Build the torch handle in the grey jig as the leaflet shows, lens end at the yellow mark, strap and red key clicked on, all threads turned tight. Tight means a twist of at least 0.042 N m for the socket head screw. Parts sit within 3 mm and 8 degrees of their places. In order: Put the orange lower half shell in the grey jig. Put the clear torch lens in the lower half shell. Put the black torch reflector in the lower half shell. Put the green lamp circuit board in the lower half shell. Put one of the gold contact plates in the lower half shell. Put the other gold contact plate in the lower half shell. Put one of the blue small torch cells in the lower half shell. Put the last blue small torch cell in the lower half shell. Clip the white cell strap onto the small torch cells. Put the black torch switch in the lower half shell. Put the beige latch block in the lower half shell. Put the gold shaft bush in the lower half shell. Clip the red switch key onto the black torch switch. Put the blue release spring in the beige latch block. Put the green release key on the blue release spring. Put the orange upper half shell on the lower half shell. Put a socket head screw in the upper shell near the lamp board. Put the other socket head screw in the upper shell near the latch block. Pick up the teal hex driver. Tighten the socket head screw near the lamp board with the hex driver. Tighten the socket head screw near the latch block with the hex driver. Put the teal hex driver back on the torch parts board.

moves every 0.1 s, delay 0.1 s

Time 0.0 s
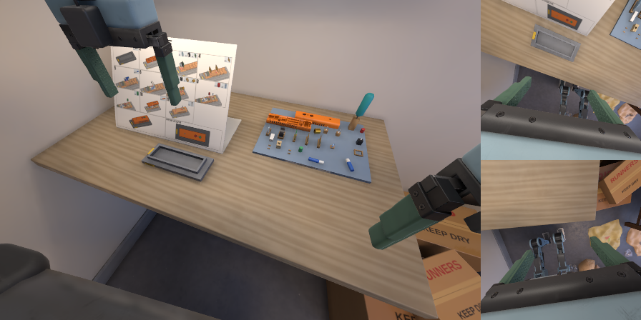C548 R550547262500600501598500479110e623508242 L458537320501600500598499479110e391507289 E513548

hold
B502501505
B507504516
B514508532
B520512547
B524515558
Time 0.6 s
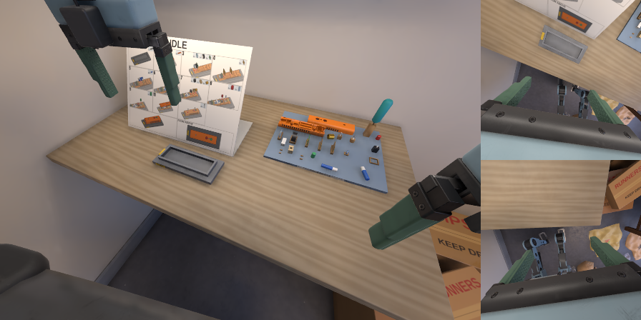C548 R550547262500600501598500479110e624508238 L458537320501600501598500479110e393507290 E512548

B527518565
B529519568
B528518567
B525516562
B522513553
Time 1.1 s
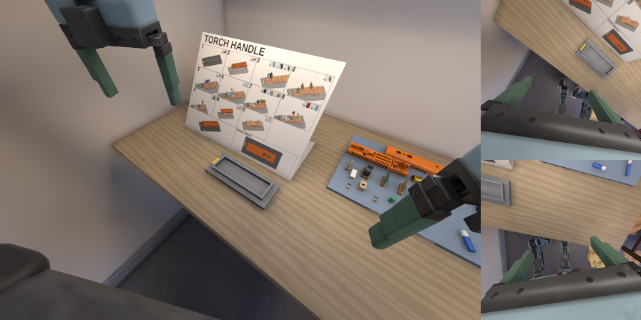C548 R550547262500600501598500479110e623508241 L458537320501600500598499479110e391507289 E513548

B517510540
B511507526
B504503511
hold
hold
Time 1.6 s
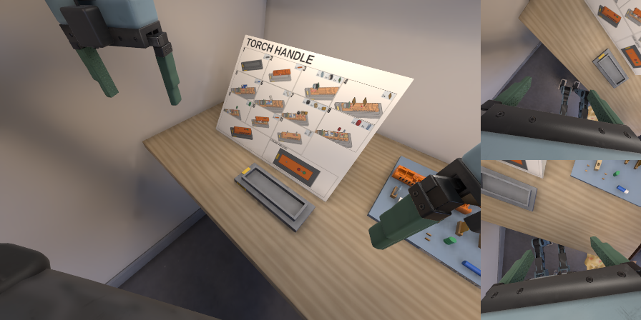C548 R550547262500600500598500479110e623508241 L458537320501600500598499479110e391507289 E513548

hold
hold
hold
hold
hold
E492500
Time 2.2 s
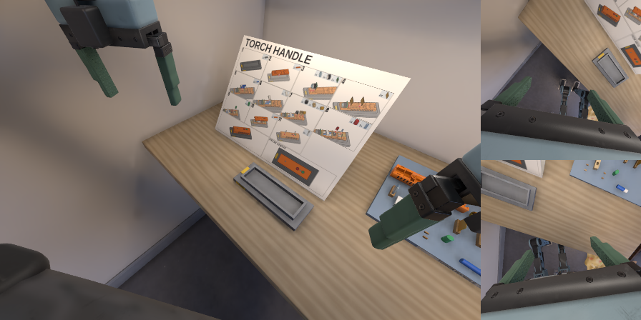C548 R550547262500600501598500479110e623508242 L458537320501600500598499479110e391507289 E513548

E469500
E437500
E405500
E383500
E376500
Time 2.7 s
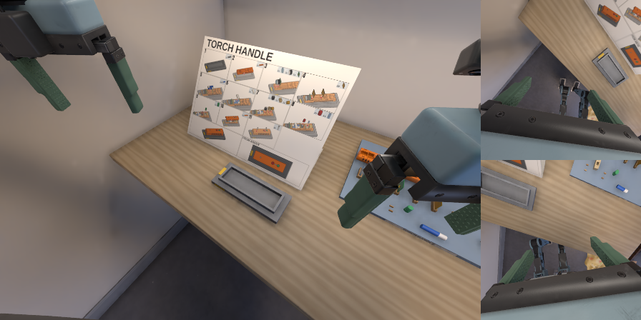C548 R542547273500600501600500501110e617508269 L439537308501600501600499501110e380507264 E500548

E385500
E410500
E445500
hold
hold
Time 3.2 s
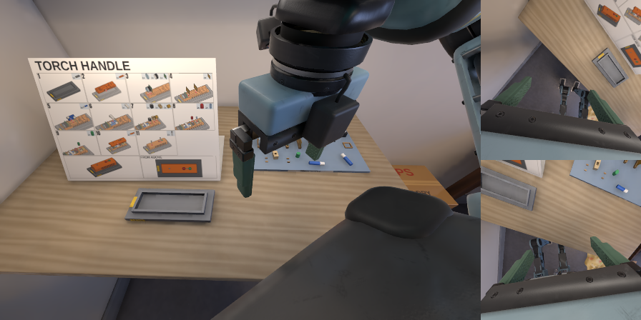C548 R512547288500600501584500554110e578508325 L406537264500600501584499555110e380507195 E468548

hold
hold
hold
hold
R501499506500504500460 L493500495
R502500514500510500460 L485500490
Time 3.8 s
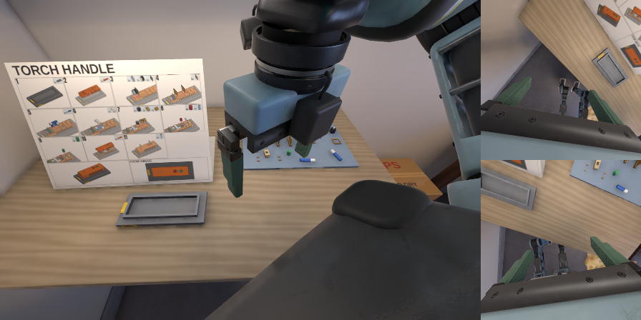C548 R510547289500600501583500556109e575508328 L405537260500600501582499557110e381507191 E466548

R502505526500518500460 L480500486
R503511536500526500500 L480500486
R505516543500531500500 L485500489
R505519547500533500500 L491500494
R505520548501534500500 L496500497
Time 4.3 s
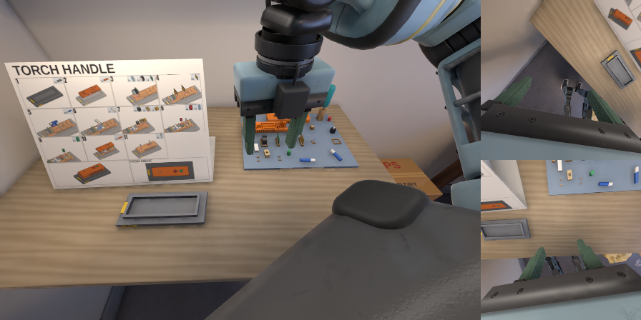C548 R512552307500600500599500515062e583514328 L396537254500600501582499557110e379510184 E466548

R505520548501534500500e515511498
R505520548501534500500e513509498
R505520547501534500500
R505520547500533500500
R505520548501533500500
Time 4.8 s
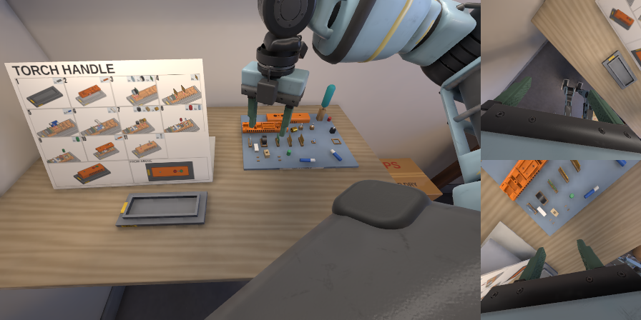C548 R515564334500600500587500451062e590521327 L395537253500600501582499557110e379511183 E466548

R505520549501534500500
R504520548501534501500e495506503
R504521548501534500500e494505503
R504520546501532500500e489506505
R503520541501529500500e488506505
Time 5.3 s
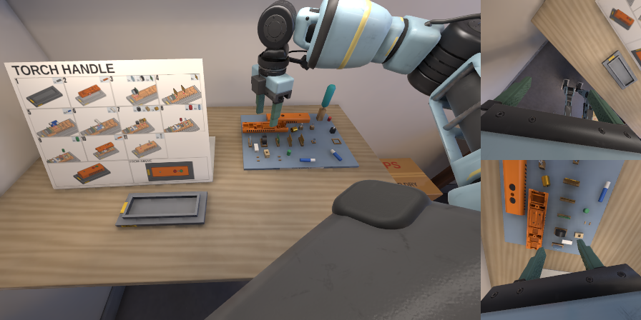C548 R518575360500600500540500408062e589526329 L395537253500600501582499557110e379510183 E466548

R502520535501525500500e488506505
R501520527501519501500e490506504
R501519518501512501500
R500515509501506500500
R499510503
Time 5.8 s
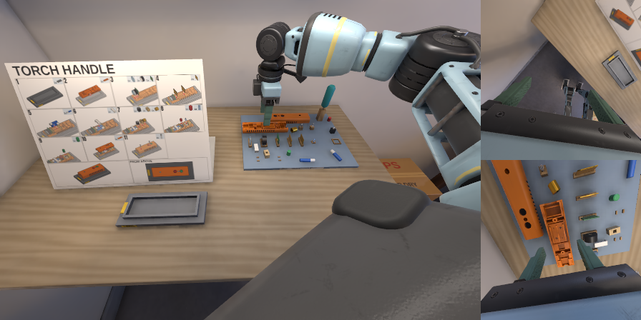C548 R520586375500600500504500400062e583530331 L395537253500600501582499557110e379511183 E466548

R499505500500501500500
hold
hold
hold
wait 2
R502508500500499500500
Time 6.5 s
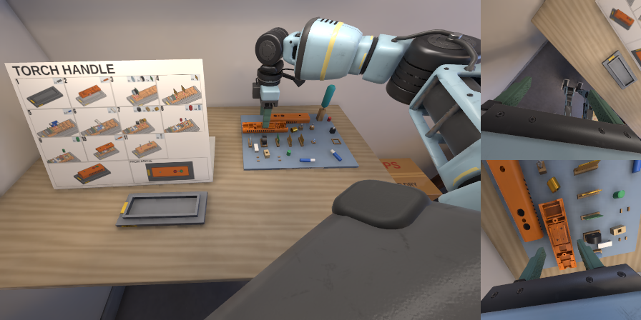C548 R519588376500600500503500400062e582531332 L395537253500600501582499557110e379511183 E466548

R504517499
R504518499
R502512500
R500506500
hold
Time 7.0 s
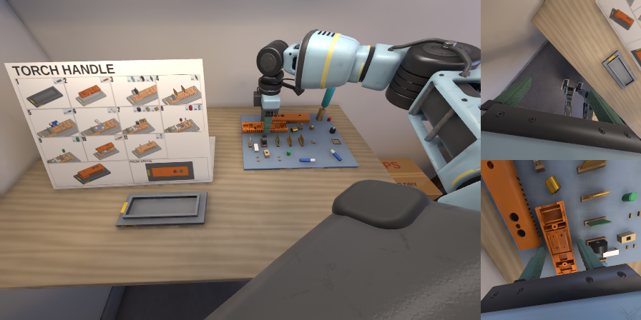C548 R521595375500600500504500400062e583533331 L395537253500600501582499557110e379511183 E466548

hold
R500500500500500500472
hold
hold
hold
hold
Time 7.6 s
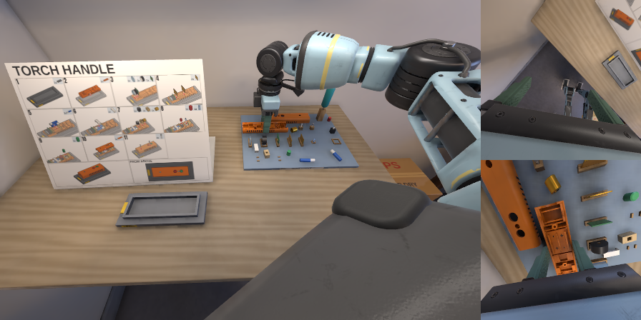C548 R521595375500600500504500400043e583534331 L395537253500600501582499557110e379511183 E466548

hold
R500491500
R500481497500498500500
R501477485500491500500
R502478472500482500500
R503484459500474500500e522493492
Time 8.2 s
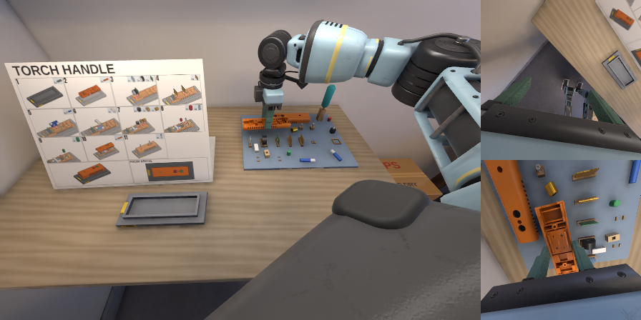C548 R521587371500600501513501401043e585532331 L395537253500600501582499557110e379511183 E466548

R504491450500469500500e523495491 Le500500499
R503495446499467500500e520498491
R502498447499466499500e516501493
R499498448499464499500e511499495
R497498449499464500500
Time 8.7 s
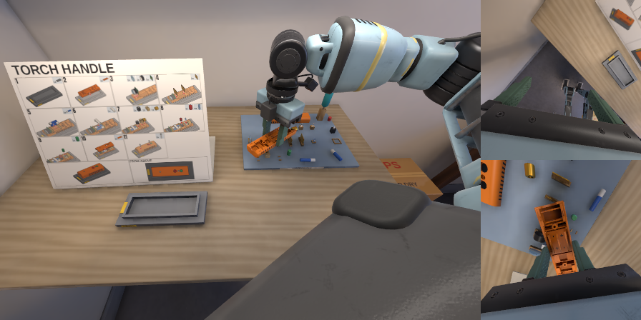C548 R522583343500600501568501426043e597529326 L395537253500600501582499557110e379510183 E466548

R493499451499463500500
R489499453499462499500
R485498455499462499500
R481498459499462500500e475493509
R475499463499461500500e468489511
